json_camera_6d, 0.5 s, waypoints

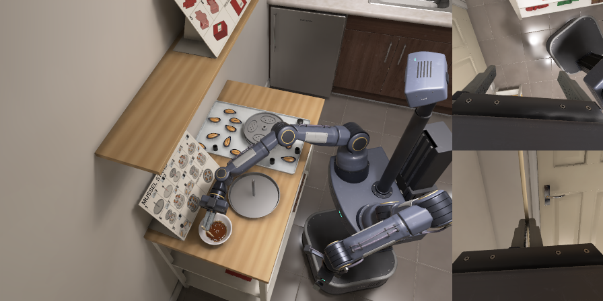R -80 309 1409, -32 89 -34, 93 23 -28, 5. L 354 445 1273, 2 54 84, 57 -70 43, 110. Base. Camera 1503, -10 -58 -81
{"right": {"position": [-0.080, 0.309, 1.409], "rotation": [0.170, 0.403, 0.899, 0.932, 0.231, -0.280], "gripper": 0.005}, "left": {"position": [0.354, 0.445, 1.273], "rotation": [-0.821, -0.470, 0.325, 0.571, -0.697, 0.433], "gripper": 0.110}, "base": [0.000, 0.000, 0.000]}

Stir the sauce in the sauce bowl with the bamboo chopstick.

{"right": {"position": [-0.052, 0.274, 1.429], "rotation": [0.171, 0.403, 0.899, 0.932, 0.230, -0.280], "gripper": 0.000}, "left": {"position": [0.354, 0.444, 1.274], "rotation": [-0.821, -0.470, 0.326, 0.571, -0.697, 0.434], "gripper": 0.110}, "base": [0.000, 0.000, 0.000]}
